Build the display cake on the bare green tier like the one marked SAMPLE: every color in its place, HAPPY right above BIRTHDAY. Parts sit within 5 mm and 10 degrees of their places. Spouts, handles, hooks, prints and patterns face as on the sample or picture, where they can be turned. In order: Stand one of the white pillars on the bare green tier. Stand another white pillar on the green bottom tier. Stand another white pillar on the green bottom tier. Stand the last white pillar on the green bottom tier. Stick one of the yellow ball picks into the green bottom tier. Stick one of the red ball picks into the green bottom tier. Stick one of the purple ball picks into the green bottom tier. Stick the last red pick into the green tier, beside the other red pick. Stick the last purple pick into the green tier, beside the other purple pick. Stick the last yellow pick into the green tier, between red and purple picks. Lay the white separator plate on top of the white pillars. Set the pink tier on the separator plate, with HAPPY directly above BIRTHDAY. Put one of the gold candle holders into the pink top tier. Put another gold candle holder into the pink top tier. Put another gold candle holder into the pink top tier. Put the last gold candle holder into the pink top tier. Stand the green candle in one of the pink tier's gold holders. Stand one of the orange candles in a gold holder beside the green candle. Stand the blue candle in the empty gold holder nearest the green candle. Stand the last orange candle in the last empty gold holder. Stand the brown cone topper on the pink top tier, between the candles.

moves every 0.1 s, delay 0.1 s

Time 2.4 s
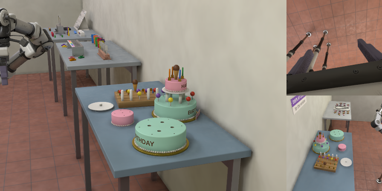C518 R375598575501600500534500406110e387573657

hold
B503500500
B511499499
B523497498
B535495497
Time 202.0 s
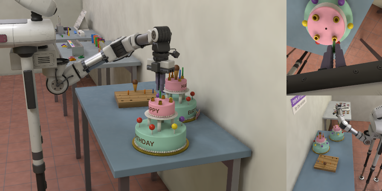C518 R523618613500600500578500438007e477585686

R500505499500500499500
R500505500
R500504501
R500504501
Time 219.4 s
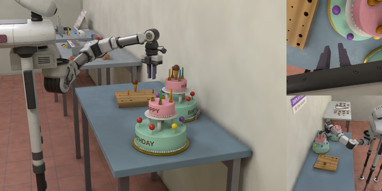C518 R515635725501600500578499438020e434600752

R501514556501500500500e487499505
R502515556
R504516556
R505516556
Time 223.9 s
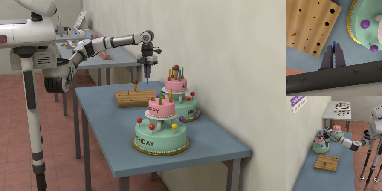C518 R508639741500600502578501438007e422600757

R493488440
R495488440
R497488441499500500500
R499488441
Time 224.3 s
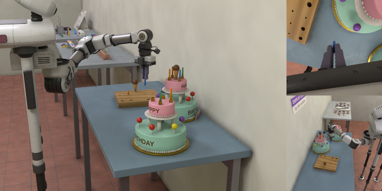C518 R506634717500600501578501438007e425595754

R500488441
R501488441
R503487441e527482477
R505488441e534491476
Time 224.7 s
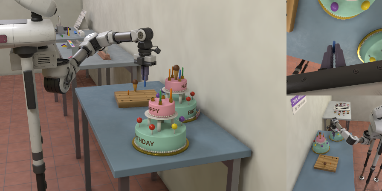C518 R506629694501600501578500438007e434590748

R506488441e539499474
R507489441
R507488442
R507487442e535495464
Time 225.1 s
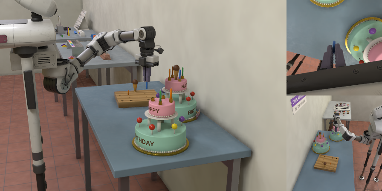C518 R509624670500600501578500438007e449587737

R508488442e538502461
R509489441
R508489441
R507489444
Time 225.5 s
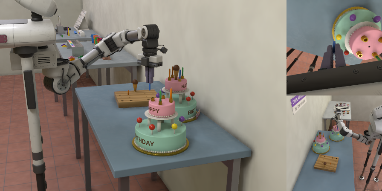C518 R512620647500600501578500438007e463585721

R507491449
R506496458
R504501469
R502503482
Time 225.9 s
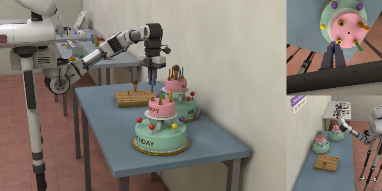C518 R515617628500600500578500438007e471583704

hold
hold
hold
hold
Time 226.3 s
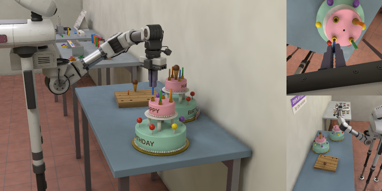C518 R515617625501600500578499438007e472583700

R501503500
R501506500
R500507500
R500506500
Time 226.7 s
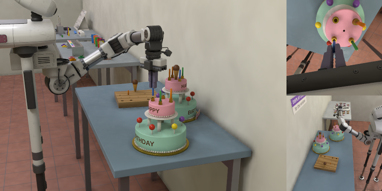C518 R515619625501600500578499438007e473583700

R500504500
R500504500
R500504500
R500505500
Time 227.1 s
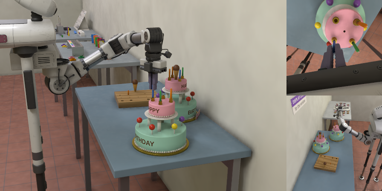C518 R515621625501600500578500438007e473584701

R500507500
R500509500
R500510500
R500511500
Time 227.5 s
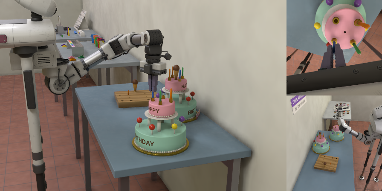C518 R515623625501600500578499438007e473585701

hold
hold
R501501500500500500500
hold
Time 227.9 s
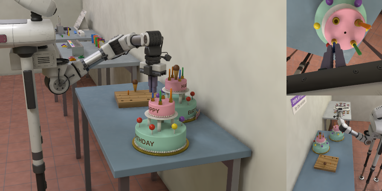C518 R515624625501600500578499438007e473586702

hold
hold
R500500500
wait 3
R500500500500500500513
hold
hold
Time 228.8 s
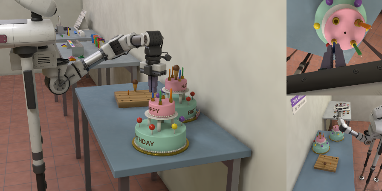C518 R515624625501600500578499438007e473586702

hold
hold
R500496500
R500488500501500500500
R500476503
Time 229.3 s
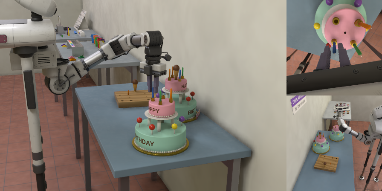C518 R515623625501600500578499438020e473585702

R499463508
R496466522
R491479539
R489498552
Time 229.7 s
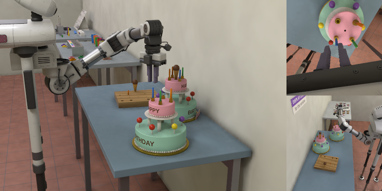C518 R515611628501600501578499438020e470581701

R488509556
R487515555
R487517555500500501500
R488518555
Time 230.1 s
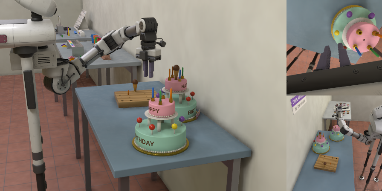C518 R510613649502600501578499438020e462583720

R489518555
R488517554
R488517554
R488517554
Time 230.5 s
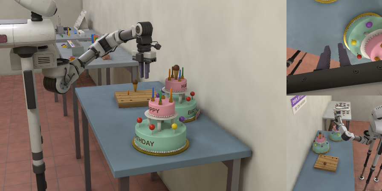C518 R505620671501600500578499438020e451590737

R488518555e462515531
R488518555e455503526
R488517555e455503523
R488516554e460511521
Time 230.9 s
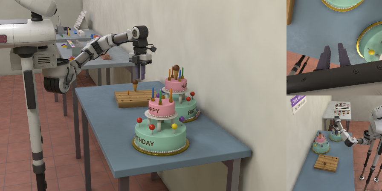C518 R500627693501600501578500438020e435596750

R488518554e459508517
R488518554e458502513
R488517555e461505511
R488516554500500500500e465510510
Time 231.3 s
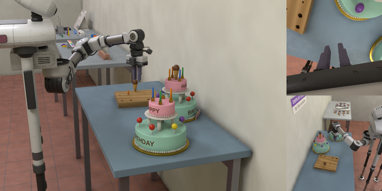C518 R495634715501600501578500438020e418598757

R488518554e465503506
R488517555e467501504
R488517555
R488518554
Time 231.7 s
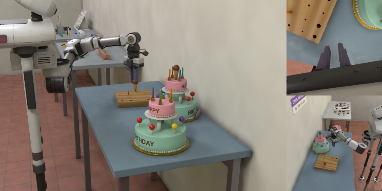C518 R489641737500600500578500438020e404600760

R488518554
R488518554
R488519554
R489526550
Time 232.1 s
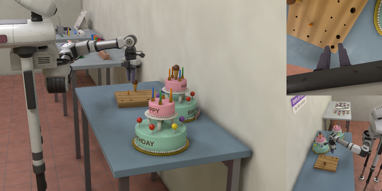C518 R484648758500600500578500438020e396607762

R490534544
R493540532
R497542518
R499538507
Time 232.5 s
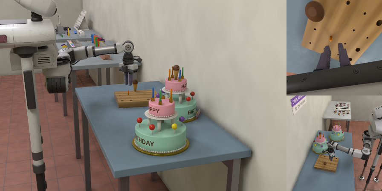C518 R480661776500600500578500438020e392614763

R500529501
R500517500
hold
hold
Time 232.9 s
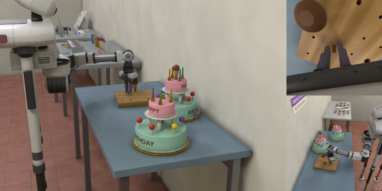C518 R480673778500600501578500438020e391620763

hold
R500500500500500500480
hold
hold
hold
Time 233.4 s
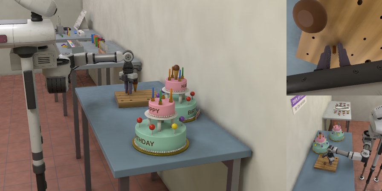C518 R480673778500600501578500438012e391620764

hold
hold
R500497500
R500488500
R500475500
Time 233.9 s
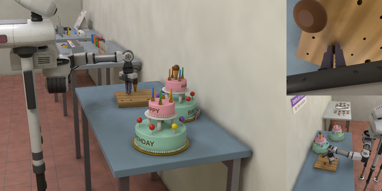C518 R480673778500600501578500438007e391620763

R500460499
R501451496
R505450484
R510455470
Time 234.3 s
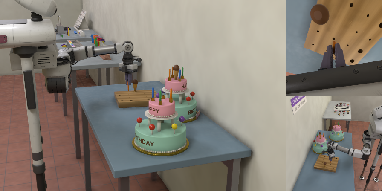C518 R480656777501600501578500438007e392613763

R515466456
R516475448
R517483444
R518486444
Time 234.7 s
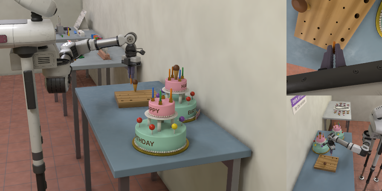C518 R486643759500600501578500438007e397605761

R518487443
R518487443
R518487443
R518487443
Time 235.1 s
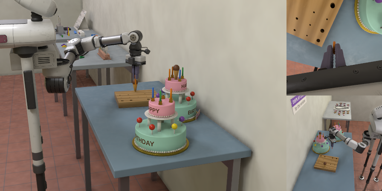C518 R493638736500600501578500438007e407599759

R518487443
R518487443e534481484
R518487443
R518487443
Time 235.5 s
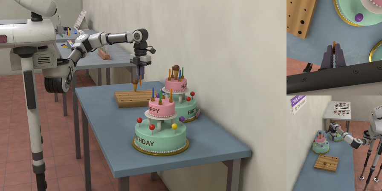C518 R501633714500600501578500438007e421593754

R518487444
R519487444e543496477
R518487443e545501475
R518487443
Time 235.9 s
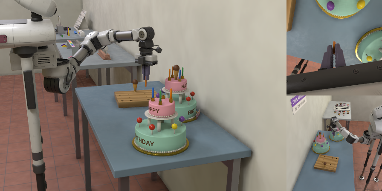C518 R508628691500600501578500438007e436587745

R518487443
R518487443
R518487443e539498461
R518487443e540504459
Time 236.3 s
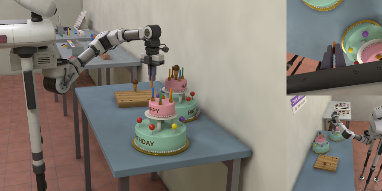C518 R516623668500600501578500438007e453585732

R518488443
R518489444
R517490448
R514493455
